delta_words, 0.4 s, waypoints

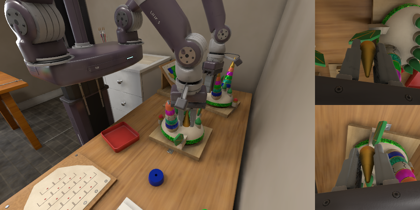R 86 289 375, 5 99 11, -98 3 18, 23. L 227 284 607, -8 99 -9, -68 -12 -72, 24. Base. Camera 1251, -1 51 86, 100 3 0

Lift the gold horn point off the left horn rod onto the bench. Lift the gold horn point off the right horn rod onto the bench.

R right 40 down 98 near 46 tipnear 5 cw 23 tipleft 4 close 23 L right 65 down 98 near 15 tipaway 5 cw 19 tipright 5 close 24 B500500500
